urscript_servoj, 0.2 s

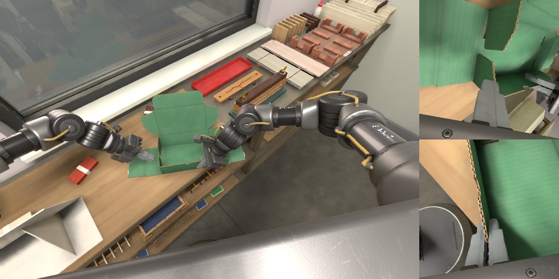R joints 62 26 -98 92 -40 -9 55, 468 -40 46, 2 54 -84, 100 -2 1, 3. L joints 62 37 -86 86 -50 10 132, 507 142 93, -5 -62 -78, 0 -78 62, 0. Torso joints 852. Base. Head -11 56. Camera 118 -14 736, 55 -10 -83, -18 -98 0
servoj([1.0849, 0.4470, -1.7121, 1.5981, -0.7017, -0.1601, 0.9623]) # right
rq_move(249) # right
servoj([1.0811, 0.6530, -1.5015, 1.5047, -0.8806, 0.1684, 2.2971]) # left
rq_move(255) # left
set_torso([0.852])
set_base([0.000, 0.000, 0.0000])
set_head([-0.1852, 0.9760])

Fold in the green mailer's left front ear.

servoj([1.0659, 0.4445, -1.7135, 1.5786, -0.6777, -0.1582, 0.9453]) # right
rq_move(255) # right
servoj([1.1422, 0.5842, -1.5350, 1.4525, -0.9752, 0.1497, 2.3395]) # left
rq_move(162) # left
set_base([0.000, 0.000, 0.0005])
